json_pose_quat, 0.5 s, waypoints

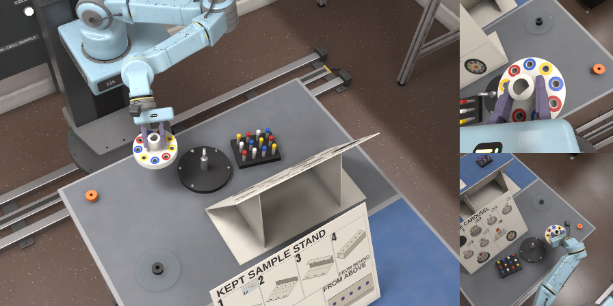R 600 -102 164, 76 -28 -59, -35 -94 -1, 33. Camera 1476 -425 1445, -47 32 -82, 52 85 3
{"arm": {"position": [0.600, -0.102, 0.164], "rotation": [0.078, 0.877, -0.159, 0.447], "gripper": 0.033}}

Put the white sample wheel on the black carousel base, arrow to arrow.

{"arm": {"position": [0.591, -0.084, 0.178], "rotation": [0.126, 0.854, -0.249, 0.439], "gripper": 0.000}}
